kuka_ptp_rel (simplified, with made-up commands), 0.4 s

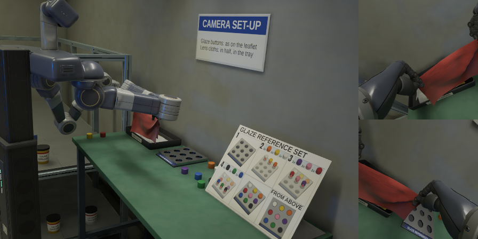R joints 26 81 -90 108 28 -88 91, 534 -49 184, 30 5 -95, 95 -14 29, 0, tips 10 64 117, 22 42 122, 5 76 124, -10 43 56, -22 42 51. L joints 25 36 -34 109 18 -83 13, 560 148 187, 28 -10 -96, -95 14 -29, 0, tips 12 -51 119, 21 -39 121, 5 -60 124, -10 -43 56, -22 -42 51. Torso joints 606. Base. Camera -531 -1308 627, 68 69 -26, 72 -69 6

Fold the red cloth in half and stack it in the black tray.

R: PTP_REL {A1 -8.76, A2 0.16, A3 0.25, A4 -11.79, A5 -2.17, A6 1.14, A7 1.32}
R: GRIP(0.5)
L: PTP_REL {A1 1.82, A2 4.32, A3 3.03, A4 -10.85, A5 7.52, A6 7.99, A7 -8.38}
SET_torso({t1 1.0})
